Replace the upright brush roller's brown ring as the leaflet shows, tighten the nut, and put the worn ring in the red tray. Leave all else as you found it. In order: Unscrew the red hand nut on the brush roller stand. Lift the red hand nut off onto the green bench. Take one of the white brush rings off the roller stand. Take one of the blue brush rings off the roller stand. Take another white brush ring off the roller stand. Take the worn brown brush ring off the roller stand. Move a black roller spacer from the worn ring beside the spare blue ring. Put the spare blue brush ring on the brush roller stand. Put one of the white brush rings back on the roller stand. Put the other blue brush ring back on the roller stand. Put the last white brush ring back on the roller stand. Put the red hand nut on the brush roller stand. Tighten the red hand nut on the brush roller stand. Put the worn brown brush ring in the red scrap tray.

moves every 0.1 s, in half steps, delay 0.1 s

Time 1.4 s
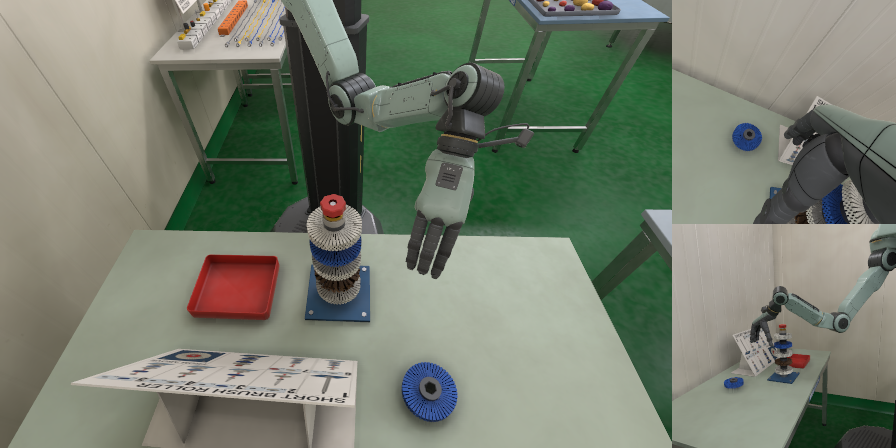C549 R544630345500600500459500409115t519487648i527625649m505626650r484626645e506609438

hold
R500496500
R500486500e500486500
R500472500e500472500
R500460500e500462500
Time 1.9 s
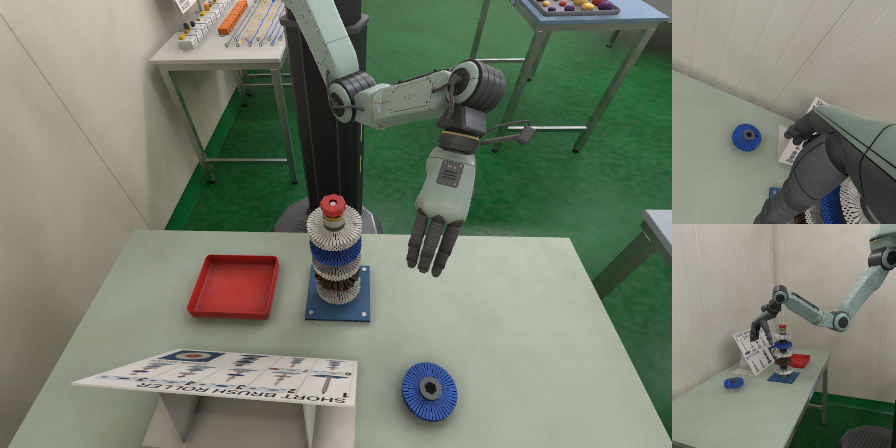C549 R544628345500600500459500409115t519487648i527625649m505626650r484626645e506608438

R499452501e501458499
R499450501e501456499
R500454500e501456499
R500458500e501458499
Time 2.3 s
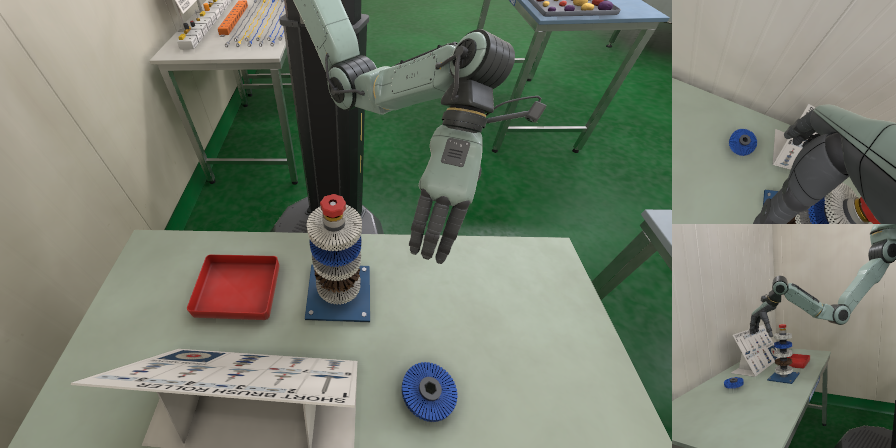C549 R544617345500600500459500409115t519487648i527625649m505626650r484626645e507599438

R500460500e500460500
R500460500e500460500
R500464500e499460501
R499462501e499460501
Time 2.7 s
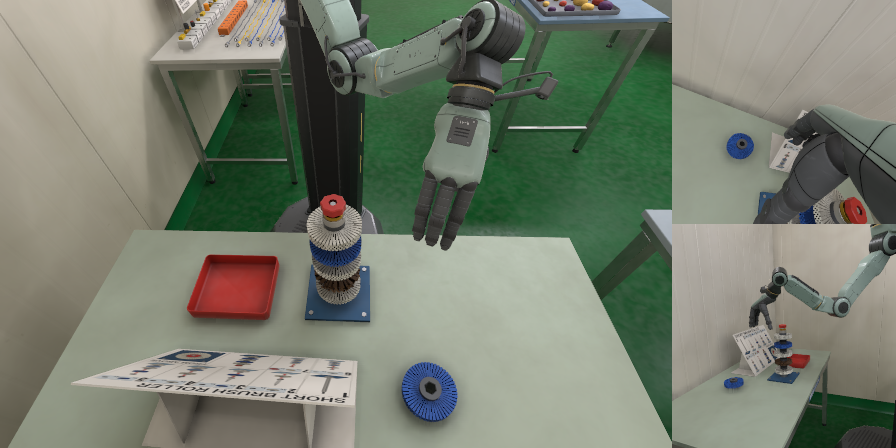C549 R544608345500600500459500409115t519487648i527625649m505626650r484626645e507589438

R499458501e500458500
R500456500e500458500
R500458500e500458500
R500462500e500460500
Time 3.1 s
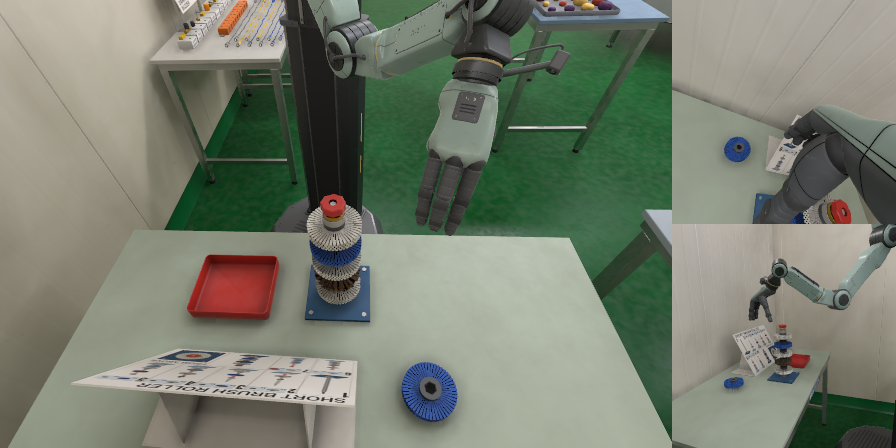C549 R544599345500600500459500409115t519487648i527625649m505626650r484626645e507580438

R500468500e499462501
R499480499e497472503
R499492499
hold
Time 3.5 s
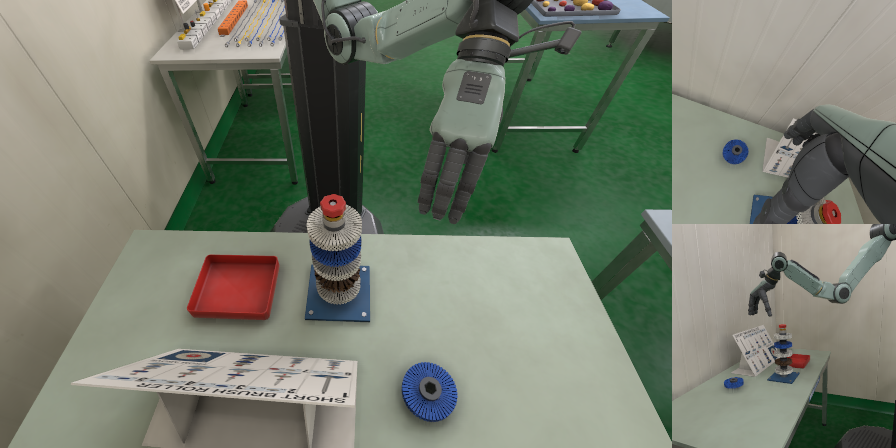C549 R544593345500600500459500409115t519487648i527625649m505626650r484626645e506572438

R500498500
hold
hold
hold
B500500504
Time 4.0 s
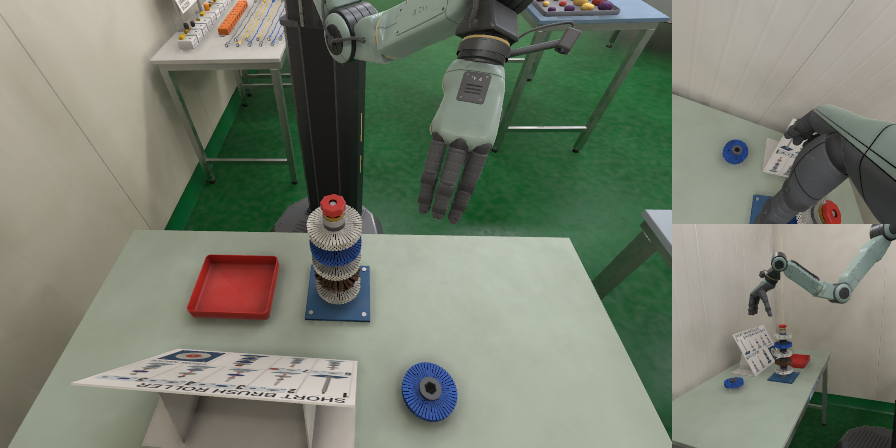C549 R544593345500600500459500409115t519487648i527625649m505626650r484626645e506572438

B501500510
B502500518
B503500524
R501500501 B503500530
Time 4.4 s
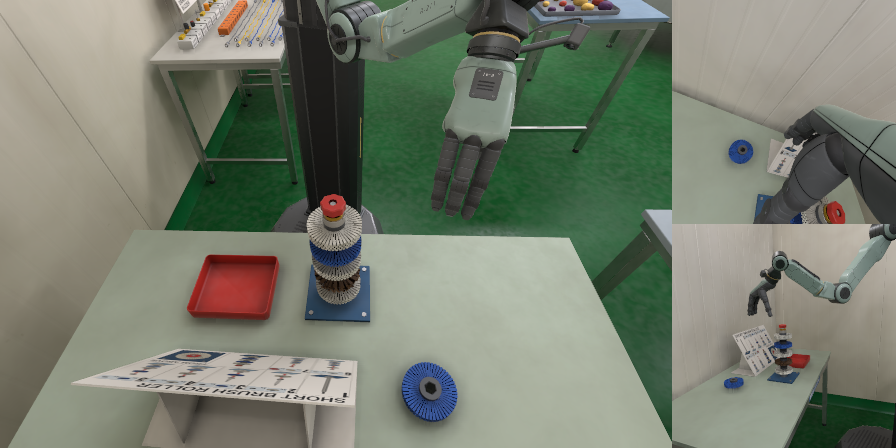C549 R550593348500600500463500407115t519487648i527625649m505626650r484626645e508572439

R501500501 B503500536
B504500542
R501498501 B505500547
B505500552
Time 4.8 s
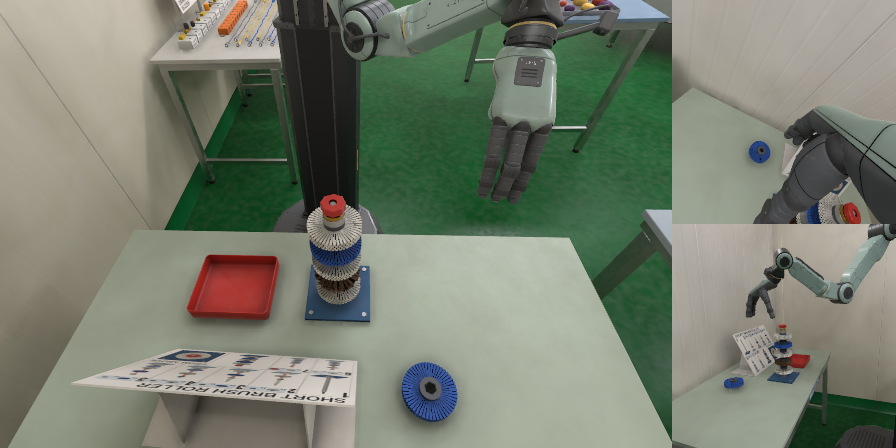C549 R568593356500600500474500403115t519487648i527625649m505626650r484626645e515572441

B505500556
R501500501 B506500559
B507500561
B507500564
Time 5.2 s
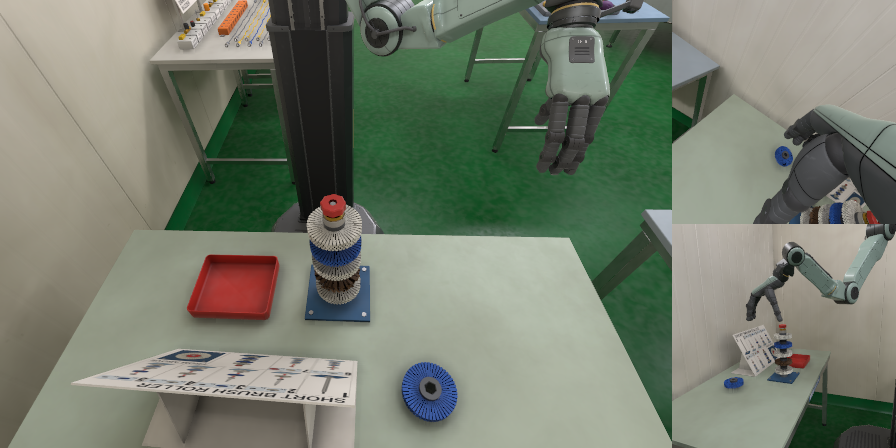C549 R593593373500600500491500400115t519487648i527625649m505626650r484626645e526572447

B506500566
B506500568
B507500568
B507500567
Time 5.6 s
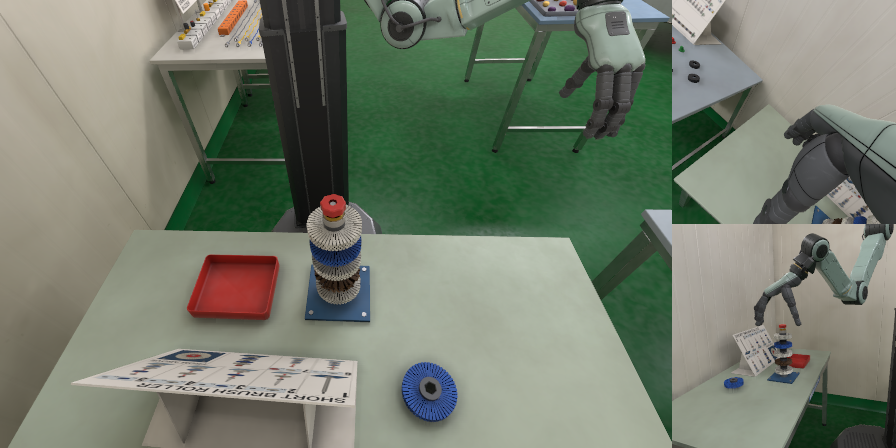C549 R618593397500600500512500401115t519487648i527625649m505626650r484626645e537572456

B507500566
B507500564
B506500562
B506500559
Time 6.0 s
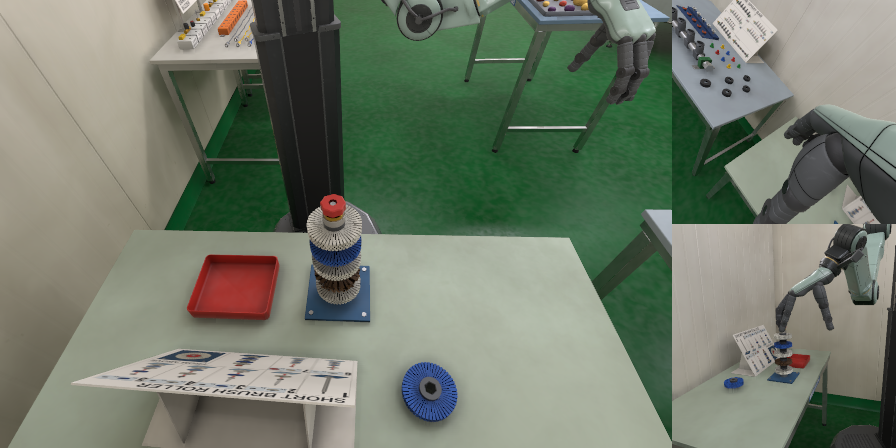C549 R637593425500600500531500405115t519487648i527625649m505626650r484626645e546572467

B506500555
B505500551
B504500546
B504500540
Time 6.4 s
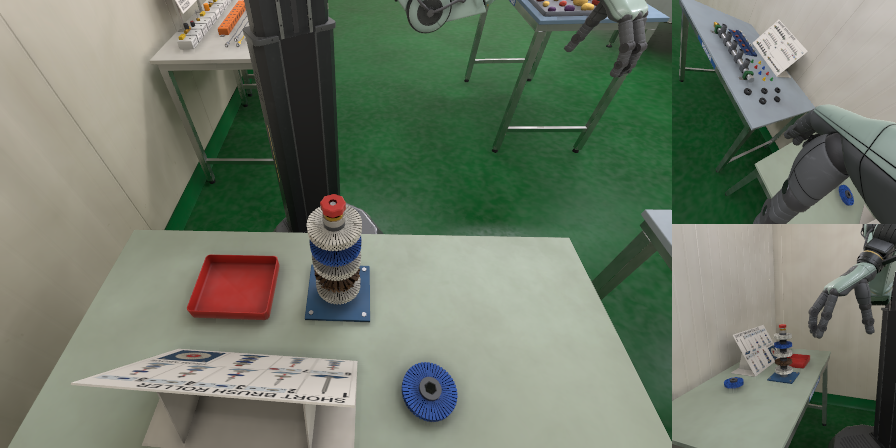C549 R648593451500600500547500412115t519487648i527625649m505626650r484626645e552572477

B504500535
R499500499 B503500529
R500500497 B502500523
B502500516
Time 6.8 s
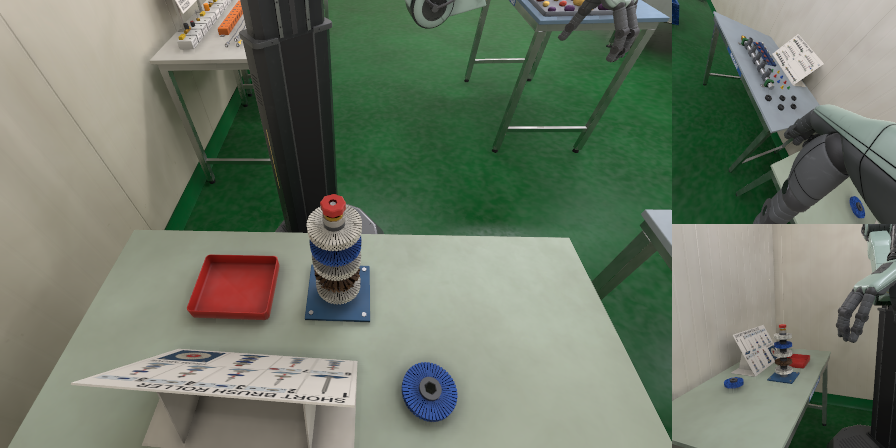C549 R653593467500600500556500417115t519487648i527625649m505626650r484626645e554572484

R499498496 B501500509
hold
R499500499
hold
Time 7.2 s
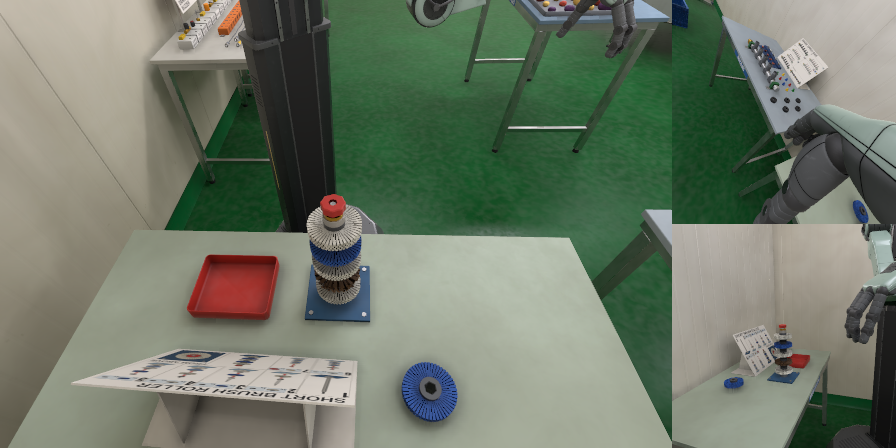C549 R654593471500600500558500418115t519487648i527625649m505626650r484626645e555572486

hold
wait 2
Ri501500500m501500500r500485501
Ri502500500m502500500r500454492
Ri503500500m502500500r502429461
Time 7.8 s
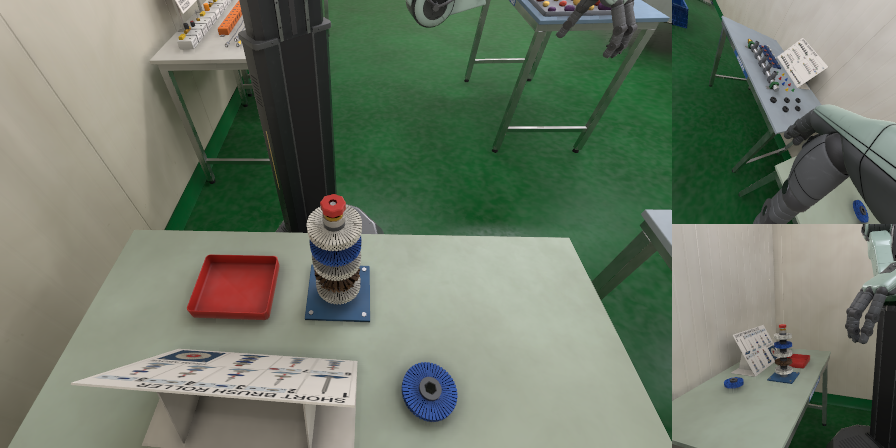C549 R654593471500600500558500418115t519487648i528625649m506626650r484615646e555572486

Rm502500500r503443442
Rr503474451
hold
Rr500499492
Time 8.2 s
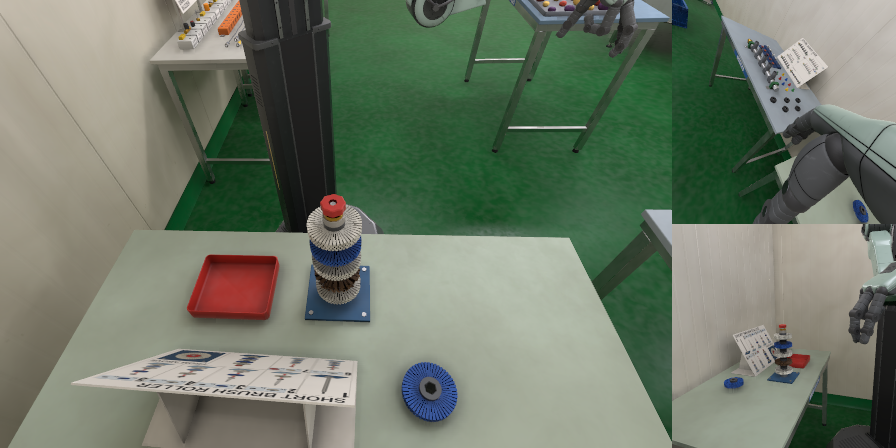C549 R654593471500600500558500418115t519487647i530625649m508626650r487547587e555572486

Rt500501500i500498501m500499500r500501495
R486500491500502500500t500504501i500493501m500496500
R464502477500504500500t500507501i500490501m500493500
R440504461500506500500t500509501i500490500m500490500
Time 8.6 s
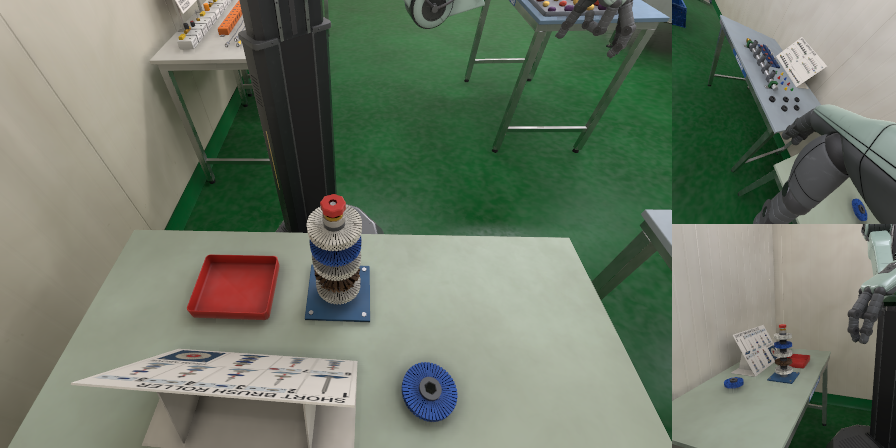C549 R651593469500600500557500418112t520490648i530619650m508623650r487548580e554573486

R421506448500508500500t500510500i500491499m500490500
R412506441500510500500t500510500i500490500m500489500
R409506438500510503500t500510500i500490500m500489500
R410506439500510503500t500510500i500490500m500489500
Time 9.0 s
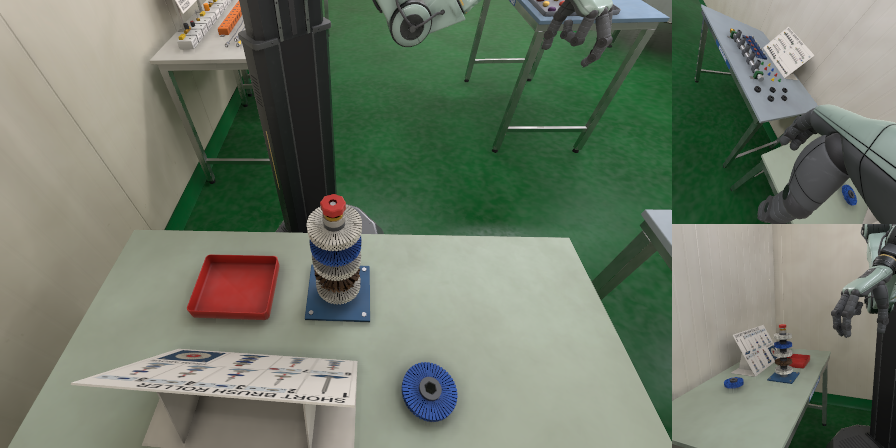C549 R634594458501600500551499414086t520503649i530606650m508609650r487548580e543581482

R412506441500512503500t500511500i500496500m500495500
R409508441500512503500t500504500i500497500m500495500
R407506439499510501500t500503500m500496500
R409506438499510501500t500503500i500497500m500498500r500500499
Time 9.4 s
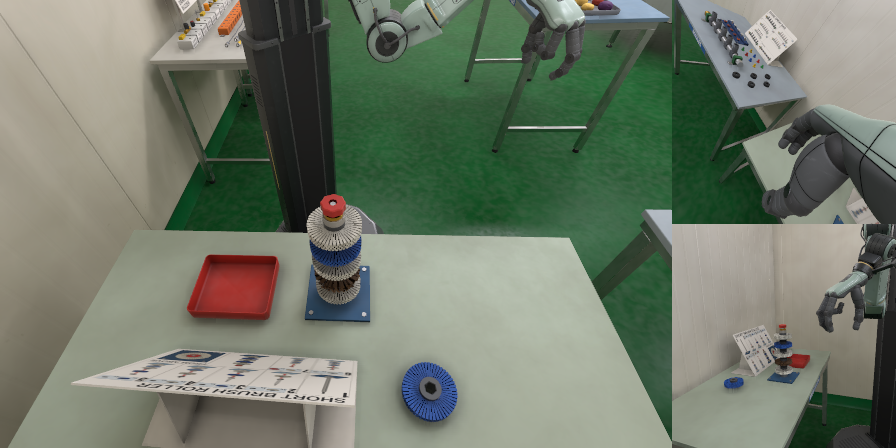C549 R614595445501600500544500410068t520513649i530599650m508600650r487548580e529588477

R410506439500510503500t500499500i501500500
R410508439500510503500t499500500i501500500m500499500
R410508439499512501500t500508499i500496499m500495499r500500499
R410506439499512501500t500501500i500499500m500499500r500500501
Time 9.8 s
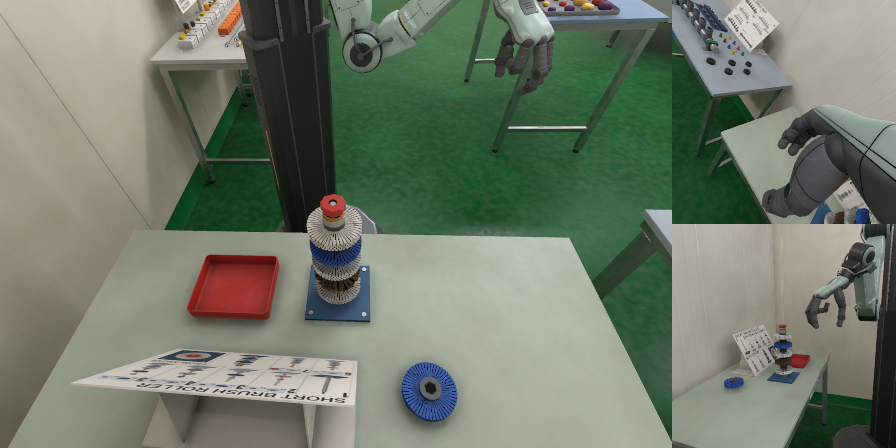C549 R594597431501600500537500407065t519514649i531597650m508598650r487548579e515593474

R410506439500510503500t500499500i500501500r500500501
R410506439500510503500
R410506439499510501500
R410506439499512501500
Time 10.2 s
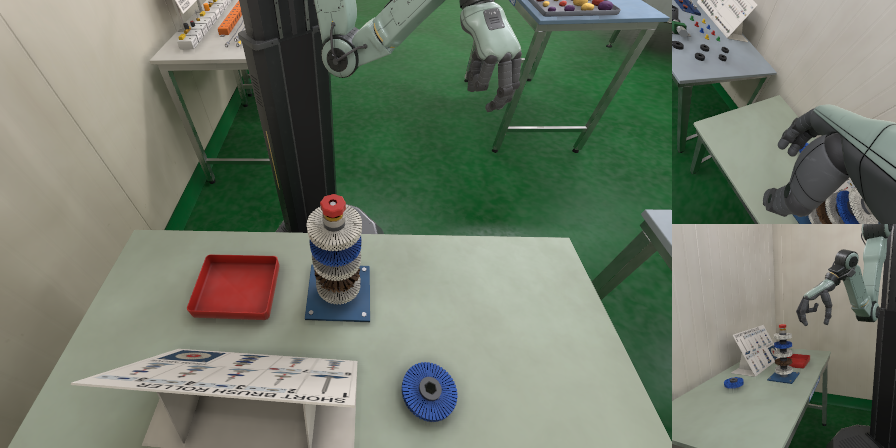C549 R574598418500600501530501405063t519515649i531597650m508598650r487548580e502596474

R410506439499512501500
R410506439499510501500
R410506439499510501500
R410506439499512501500
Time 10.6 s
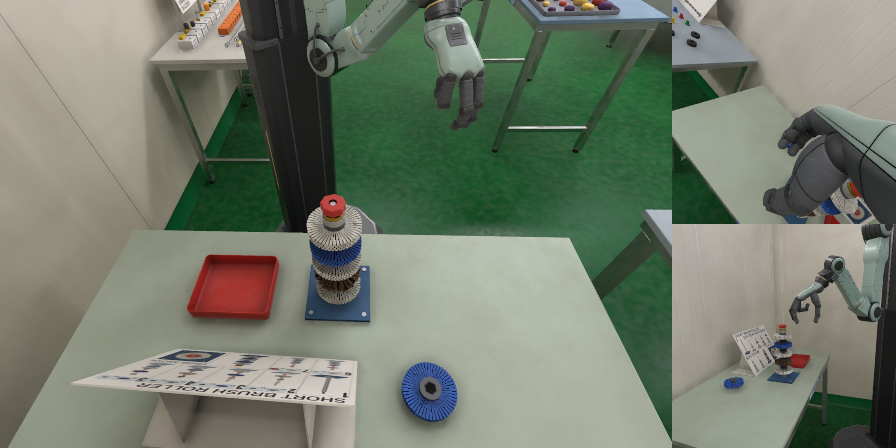C549 R553599405501600501522501402063t519515649i531597650m508598650r487548580e493597476

R410506439499512501500
R410506439499510501500
R410506439497510503500
R410506439497512503500
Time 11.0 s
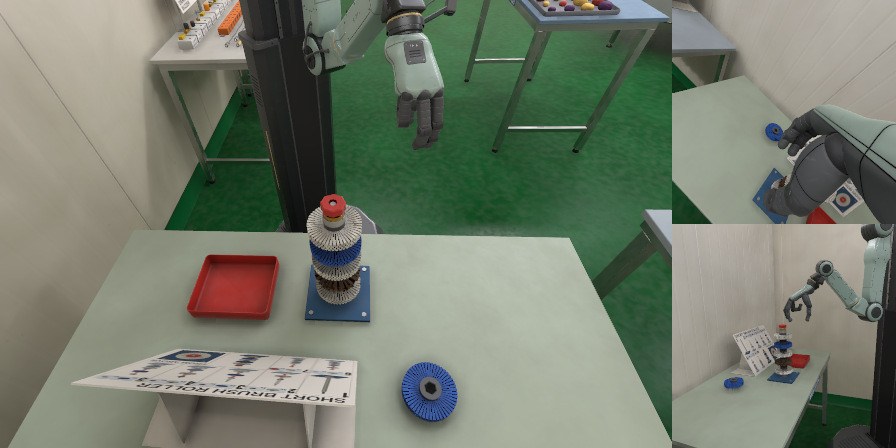C549 R533601391501600501514501401064t519515649i531597650m508598650r487548580e490597478

R412506441499512501500
R412506438499510501500
R412506438499510501500
R410504439499510501500
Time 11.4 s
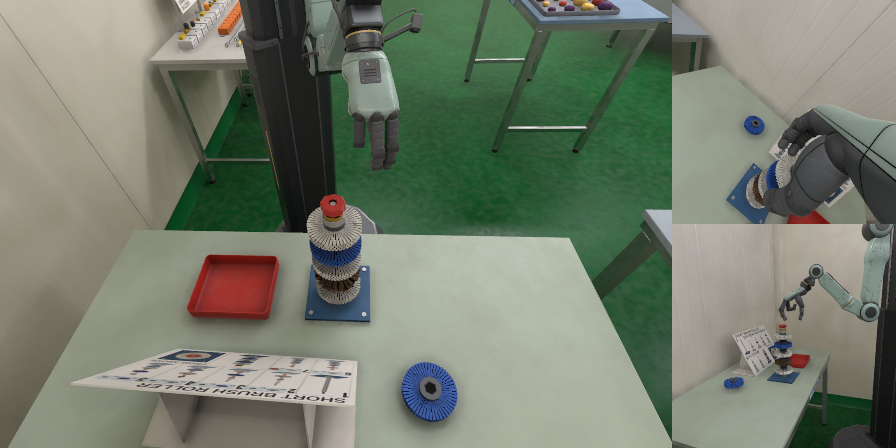C549 R513602378501600501506501400064t519515649i531597650m508598650r487548580e490597475

R410504439499512501500
R412506438499512501500
R413506439499510501500
R429504450499508501500
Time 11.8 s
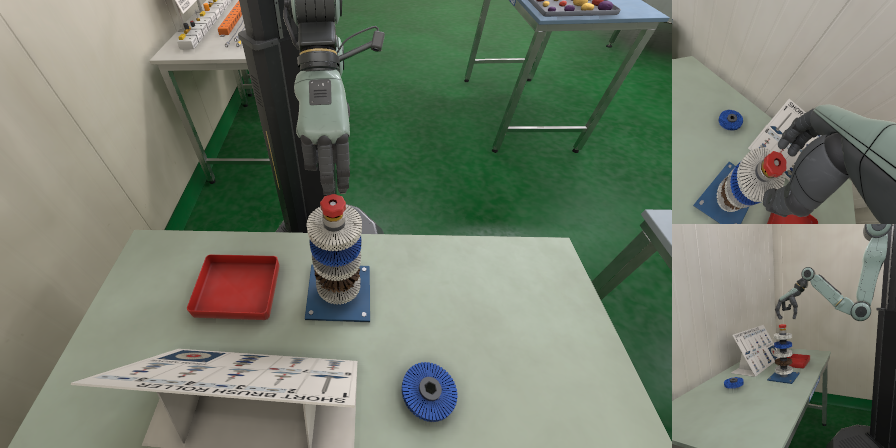C549 R493603365501600501498501400064t519515649i531597650m508598650r487548580e489596466

R447502463497506503500
R471502478499504504500
hold
hold
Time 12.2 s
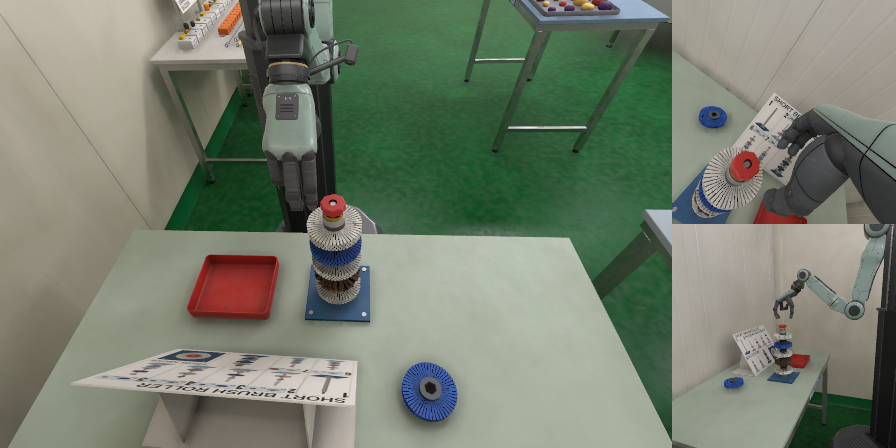C549 R483604358500600501494501400064t519515649i531597650m508598650r487548580e486595459

hold
R510506499500510500500t500501500i500499500m500499500
R521514499500518500500
R535522502500526500500t500507500i500497500m500497500r500500499
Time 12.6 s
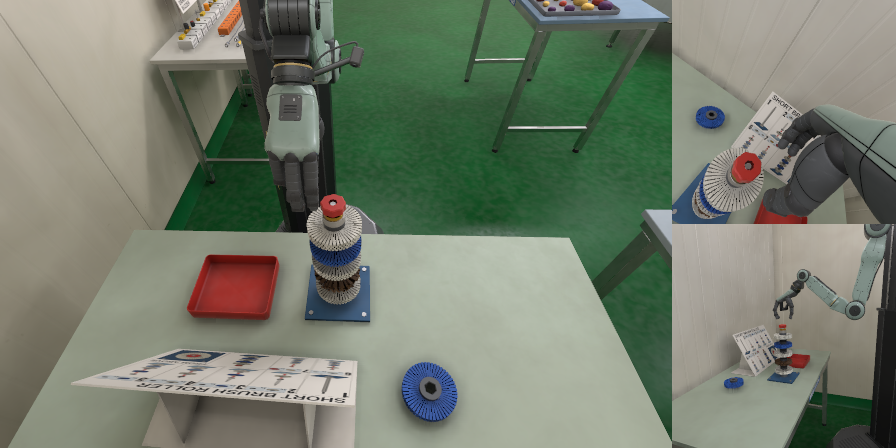C549 R485605358500600500489500401063t519515649i531597650m508597650r487548580e487595460

R542526503500532500500t500501500i500499500m500499500
R537528503500528500500t500504500i500498500m500498500
R527526502500522500500t501511499i499494500m500494499r500500497
R514528500499512499500t500502500i500497500m500497500r500500501
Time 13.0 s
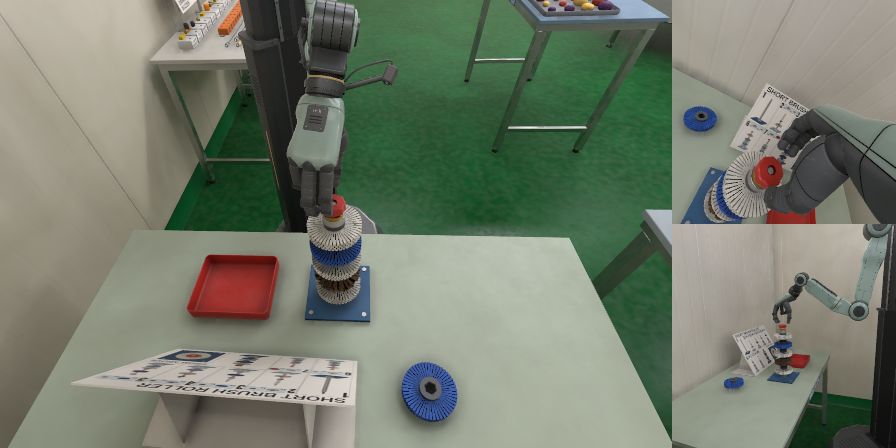C549 R493610359500600500469500405056t519519649i531595650m508595650r487548579e490595463

R506528500500504500500t500502500i500495500m500495500
R501518501t499502500i500495500m500496500r500500502
Rt500503500i500495500m500495500
Rt500503500i500495500m500496500
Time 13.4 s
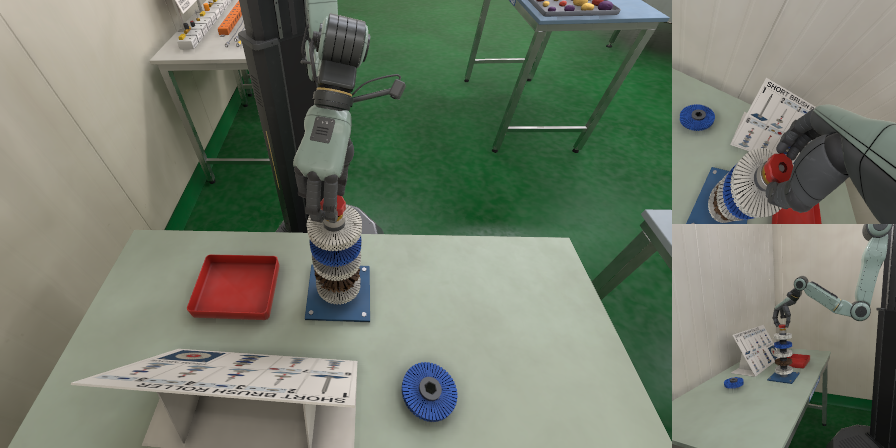C549 R494615359500600501465500406044t519525648i531588650m508588650r487548580e490596465

Rt500503500i500495500m500496500
Rt500505499i500497499m500498499
R500500500t502519496i499491498m500492497r500500497
R500500500500496500500t503532490i498485496m500486495r500500496
R500500500499470499500t503533490i498485496m500485495
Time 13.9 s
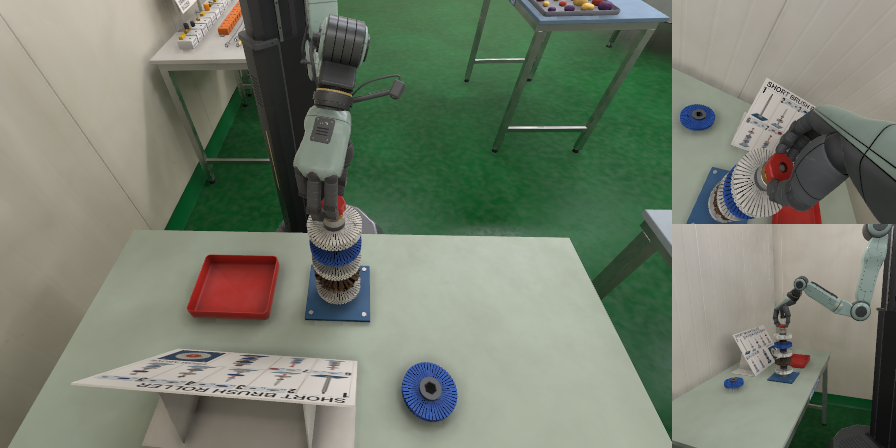C549 R494615359500600501465501406038t520527648i531584650m508585649r487548578e490596465

R500500500499444499500i498484496m500485495r500500496
R501498499500432500500t500529491m500486496
R503500497500428500500t496527492i499485496m500488496r500500497
R504500499499428499500t495524494i499486497m500490497r500501497
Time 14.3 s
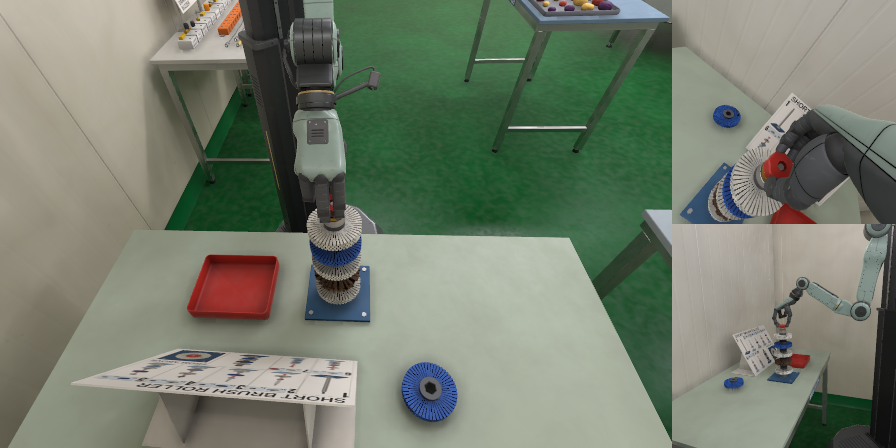C549 R494615359500600501506501400037t525528648i530585650m507584649r487548574e488596466

R504498499499426499500t495522494i499488497m501491497r500501497
R501500499500424500500t498521495i499490498m501491498r500501497
R500500497500422500500t500520495i499492498r500501497
R500500497501418499500t501519496m500492498
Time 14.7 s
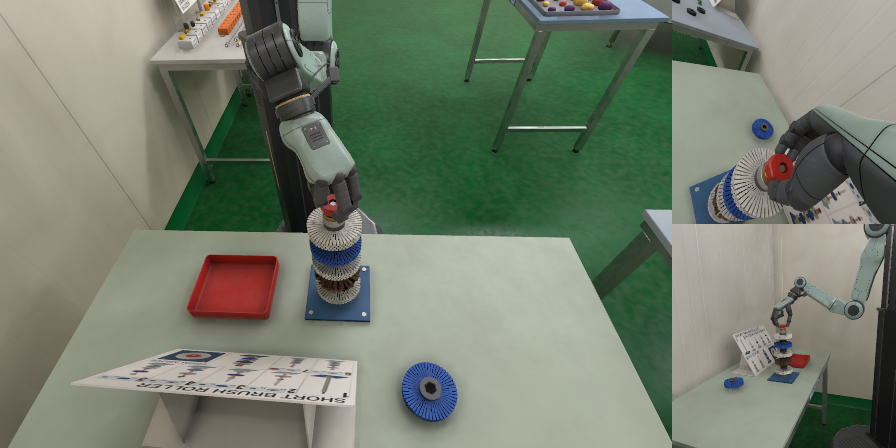C549 R494615359499600500559500419037t519527648i531583650m508585650r487550570e485595459

R500500497501414499500t500512498i499496499m500495499
R500500497501412499500t500502500i500499500m500499500r500500501
R500500497501426499500t499500500i500501500m500501500r500499502
R500500497503460500500t499500500
